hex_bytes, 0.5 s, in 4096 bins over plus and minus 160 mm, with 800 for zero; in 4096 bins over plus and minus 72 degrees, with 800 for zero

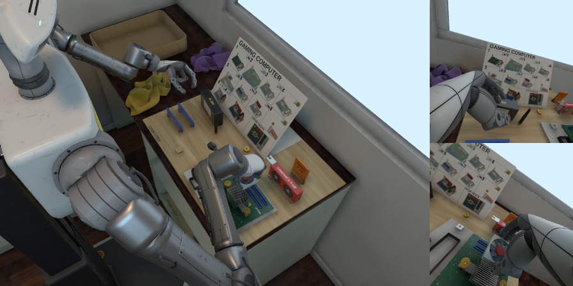R 106 981 611, -7 100 4, 86 4 51, 54, tips 13 15 134, 26 84 135, 7 85 135, -11 47 60. L -104 947 1002, 52 64 -57, -74 0 -67, 32, tips 15 -26 134, 26 -75 135, 7 -75 136, -11 -44 71. Base. Camera 1133, 0 79 61, 100 0 0

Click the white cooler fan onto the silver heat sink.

79F6AC9327FB80B8129F58008008008008008008008008008008008008007FD803800800800B0C800800800800800800800800800800800800800800800
